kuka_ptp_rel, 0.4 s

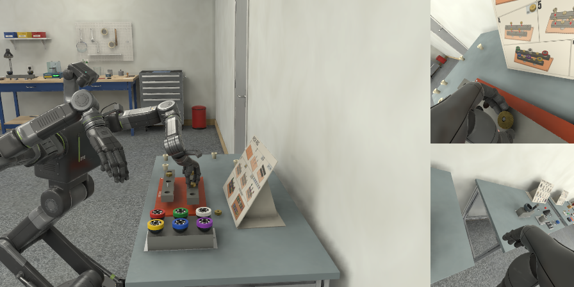R joints 133 71 -95 101 -104 96 -128, 474 -432 321, 0 0 -100, 88 -47 0, 96, tips 15 -12 123, 21 106 124, 4 106 125, -13 107 122, -28 104 102. L joints 108 12 -110 84 84 -105 146, 526 106 92, 1 0 -100, -20 -98 0, 34, tips 16 -23 124, 24 -71 126, 6 -71 125, -10 -40 66, -21 -39 60. Torso joints 228. Base. Camera 1073 -1407 706, -27 93 -26, 96 28 -1

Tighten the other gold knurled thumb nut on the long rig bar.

R: PTP_REL {A1 0.04, A2 0.01, A3 0.03, A4 0.10, A5 0.01, A6 0.07, A7 0.06}
L: PTP_REL {A1 1.69, A2 -4.52, A3 -5.49, A4 -9.91, A5 12.80, A6 -0.71, A7 11.02}
L: GRIP(10.1)
L: SET_thumb({thumb_x 0.5, thumb_y -15.0, thumb_z -2.9})
L: SET_index({index_x -0.8, index_y 9.2, index_z -1.7})
L: SET_middle({middle_x 0.0, middle_y 8.0, middle_z -1.7})
